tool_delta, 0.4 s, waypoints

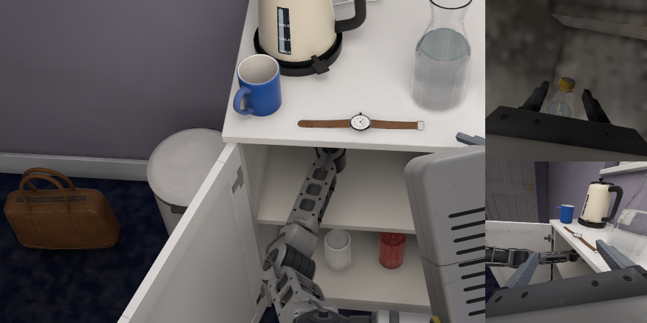R 227 1076 757, -80 14 59, 52 -33 79, 110. L -10 1302 1172, -25 0 97, 97 -1 25, 64. Camera 1503, -9 80 60, 99 11 0

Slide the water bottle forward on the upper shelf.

R500500500500500500500 L500501532500499500500
